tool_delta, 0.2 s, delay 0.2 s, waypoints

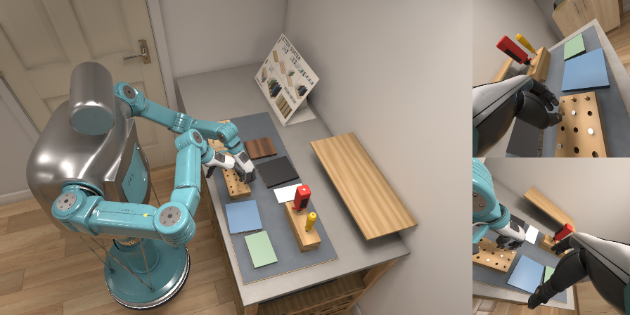R -41 962 697, 0 100 0, 100 0 -4, 96, tips 15 -12 123, 21 106 124, 4 106 125. L 35 1133 810, 0 100 1, -77 -1 64, 15, tips 15 -32 124, 24 -62 126, 7 -61 126. Base. Camera 1219, 0 78 63, 100 0 0

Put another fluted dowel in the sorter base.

R501501499 L500500507500501500500t500500500i500500500m500500500
